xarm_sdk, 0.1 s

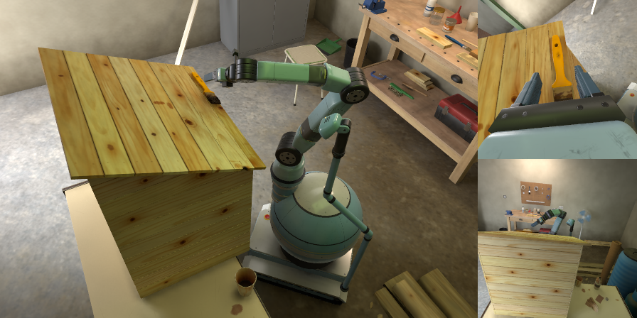R 504 126 1428, 74 -36 -57, -63 -66 -40, 66. Camera -18 1365 2365, 22 -65 -73, -95 -32 0
arm.set_servo_cartesian([504.0, 125.7, 1428.3, -144.6, -45.8, -70.7])
arm.set_gripper_position(595)

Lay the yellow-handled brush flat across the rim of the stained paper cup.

arm.set_servo_cartesian([504.2, 125.8, 1429.0, -144.6, -45.8, -70.7])
